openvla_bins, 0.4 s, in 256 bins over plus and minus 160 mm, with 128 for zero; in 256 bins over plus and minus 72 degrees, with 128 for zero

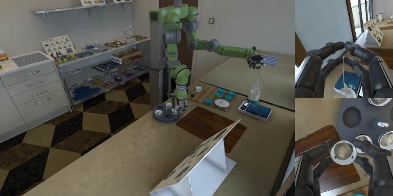R 207 68 1124, 2 85 52, -37 -48 80, 30, tips 19 -23 146, 18 23 146, -18 24 146, -18 -25 146. L 747 -225 1154, -26 51 -82, -92 12 37, 0, tips 18 7 146, 18 -6 145, -18 -7 146, -18 7 146. Base. Camera 759, -5 -84 -54

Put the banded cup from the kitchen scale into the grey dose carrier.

79 135 130 129 143 139 31 128 128 128 128 128 128 128 128 128 128 128 128 128 128 128 128 128 128 0 128 128 128 128 128 128 128 128 128 128 128 128 128 128 128
